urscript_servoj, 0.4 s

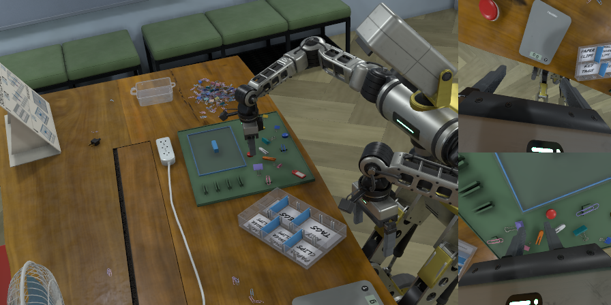R joints 111 81 -122 97 -88 78 33, 390 -458 67, 0 0 -100, -30 -95 0, 38. L joints 126 59 -103 104 112 -103 46, 397 282 280, 0 0 -100, 0 -100 0, 110. Torso joints 317. Base. Camera 979 1119 1238, -25 -78 -57, -92 37 -10
servoj([1.9321, 1.4121, -2.1260, 1.6973, -1.5365, 1.3698, 0.5721]) # right
rq_move(167) # right
servoj([2.1951, 1.0353, -1.7906, 1.8223, 1.9579, -1.8016, 0.7973]) # left
rq_move(0) # left
set_torso([0.317])
set_base([0.000, 0.000, 0.0000])

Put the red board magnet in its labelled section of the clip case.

servoj([1.8994, 1.4502, -2.1149, 1.5808, -1.5343, 1.3515, 0.5342]) # right
